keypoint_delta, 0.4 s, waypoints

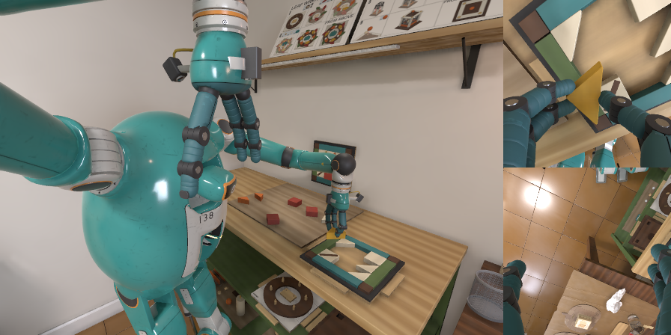R -33 83 293, 0 100 0, 39 0 92, 126, tips 0 -75 146, 12 74 147, -12 74 147. L 287 439 726, -2 100 0, 9 0 -100, 23, tips 0 20 145, 12 -20 146, -12 -19 146. Base. Camera 534, 0 28 96, 100 0 0

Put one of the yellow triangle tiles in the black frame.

R500501500501501500502500500 L530518402497501514509501485t500492497i500506498m500507497 B500500500
